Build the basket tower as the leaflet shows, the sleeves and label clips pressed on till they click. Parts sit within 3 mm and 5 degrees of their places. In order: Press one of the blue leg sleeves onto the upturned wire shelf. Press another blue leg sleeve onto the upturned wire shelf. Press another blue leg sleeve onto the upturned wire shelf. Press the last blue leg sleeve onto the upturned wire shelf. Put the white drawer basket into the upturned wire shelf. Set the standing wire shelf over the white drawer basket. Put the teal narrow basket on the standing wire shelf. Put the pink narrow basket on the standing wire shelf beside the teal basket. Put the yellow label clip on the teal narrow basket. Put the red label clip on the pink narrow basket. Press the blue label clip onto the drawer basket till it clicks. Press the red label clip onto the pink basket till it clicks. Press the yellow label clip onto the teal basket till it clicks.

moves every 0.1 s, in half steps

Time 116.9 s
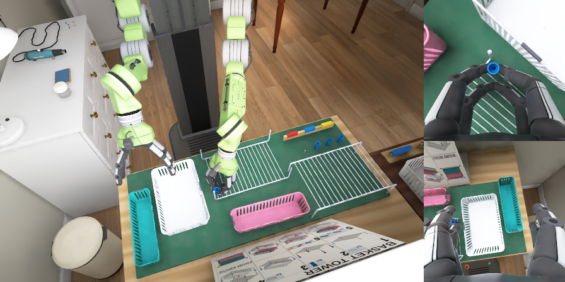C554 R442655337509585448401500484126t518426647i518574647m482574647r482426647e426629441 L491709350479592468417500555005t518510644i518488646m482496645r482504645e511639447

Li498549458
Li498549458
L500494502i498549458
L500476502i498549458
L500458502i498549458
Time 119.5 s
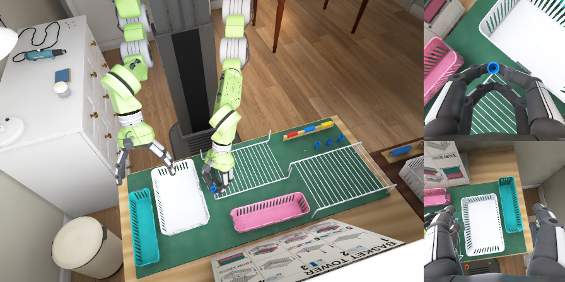C554 R442655337509585448401500484126t518426647i518574647m482574647r482426647e426629441 L489697345484590460417510555005t519510644i518488646m482496645r482504645e509637447

L502524509i497549458
L502530511i497549459
L502532511t500467478i497549459
Li497549459
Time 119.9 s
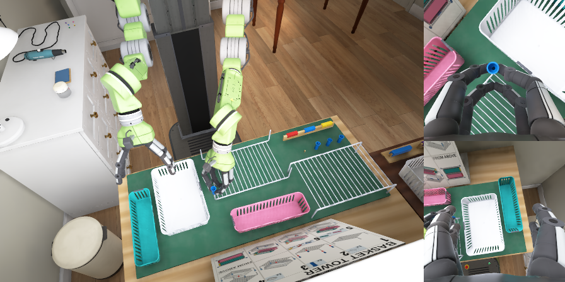C554 R442655337509585448401500484126t518426647i518574647m482574647r482426647e426629441 L489698345483589457417511555005t519509644i518488646m482496645r482504645e510638448

hold
hold
L501510506502500498500
L502496502500500500500t499474485i500541473m500536473r500464473
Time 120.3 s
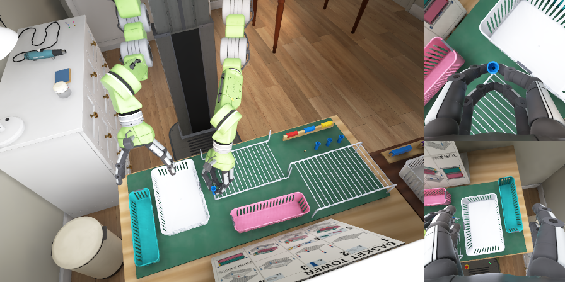C554 R442655337509585448401500484126t518426647i518574647m482574647r482426647e426629441 L489698345483589457417511555005t519509644i518488646m482496645r482504645e510638449

L500494502t500491496i500516494m500514493r500486493
L500494502t501500500i500500501m500500501r500500501
Lt501501500i500499500m500499500r500501500
Lt500501499i500499499m500499499r500501499
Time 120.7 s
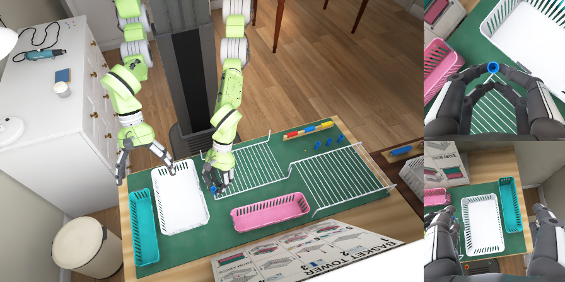C554 R442655337509585448401500484126t518426647i518574647m482574647r482426647e426629441 L489697345483589457417511555010t520512645i518486647m482493646r482507646e510638449

Lt500501499i500499499m500499499r500501499
Lt500506500i500496499m500494500r500506500
L502494502t499509502i500494500m500489501r500511501
L505468503m500489501r500511501
L513442507t499503502m500492501r500508501
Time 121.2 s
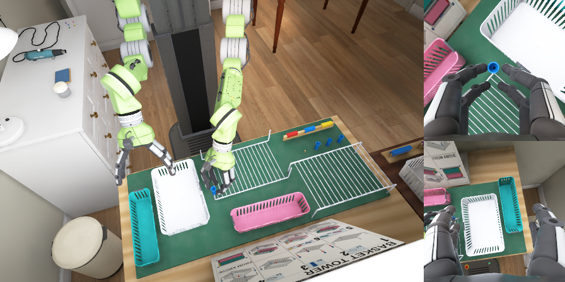C554 R442655337509585448401500484126t518426647i518574647m482574647r482426647e426629441 L490695345483589457417511555024t519520646i518480646m482484646r482516646e510638449

L546440516i500499500
L580458526
L590476528r500501500
L577484525m500499500
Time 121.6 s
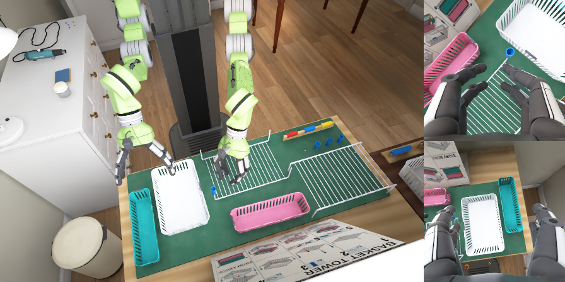C554 R442655337509585448401501484126t518426647i518574647m482574647r482426647e426629441 L503686349483589457417511555025t518521647i518479646m482480646r482520646e515637453

L546492516
L517496506
hold
hold
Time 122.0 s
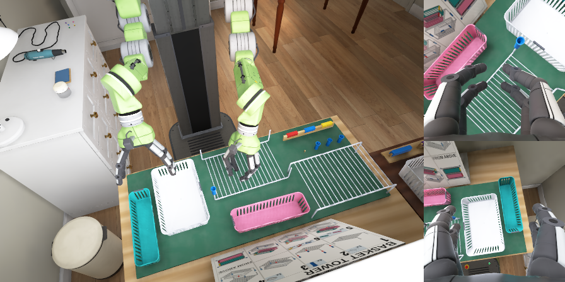C554 R442655337509585448401500484126t518426647i518574647m482574647r482426647e426629441 L509685351483589457417511555025t518521647i518479646m482480646r482520646e517637455

hold
hold
B497500500
B486500500
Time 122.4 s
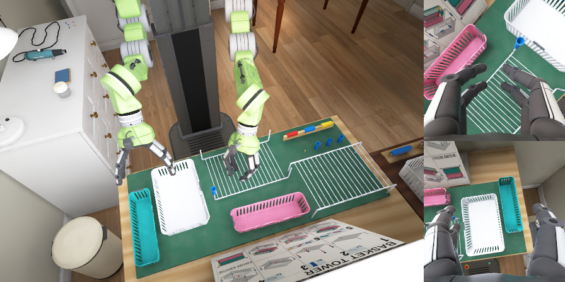C554 R442655337509585448401500484126t518426647i518574647m482574647r482426647e425629441 L509685351483589457417511555025t518521647i518479646m482480646r482520646e517637455

B475501501
B471501501
B480500501
L501496504
